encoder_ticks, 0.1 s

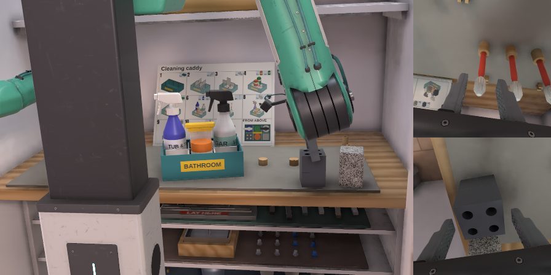R joints -17 18 0 111 5 -94 91, 354 -385 898, 2 -21 -98, 100 8 0, 80. L joints -3 18 -17 109 9 -76 19, 504 231 944, 43 -3 -90, 6 100 0, 40. Torso joints 908. Base. Camera -858 -316 1287, 95 16 -28, 15 -99 -5
1858,2253,2053,3312,2105,981,3082,80,2016,2254,1853,3289,2149,1180,2264,40,908,0,0,2048

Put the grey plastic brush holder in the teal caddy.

1859,2251,2053,3312,2104,979,3084,44,2016,2254,1853,3289,2149,1180,2264,40,908,0,0,2048
